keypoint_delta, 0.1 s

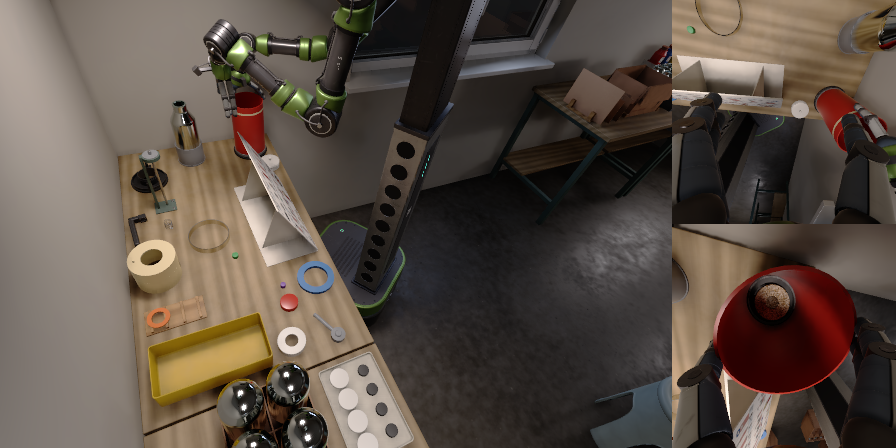R -286 806 1349, 14 98 12, 74 -18 65, 126, tips 0 -74 146, 12 79 144, -12 79 144. L -298 652 1095, 0 100 0, -43 0 90, 126, tips 0 75 145, 12 -74 147, -12 -74 147. Base. Camera 1041, 8 74 67, 99 -11 0

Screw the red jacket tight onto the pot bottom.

R498505505490497526518502457t500521506i500475508m500480507 L500500500 B500500500
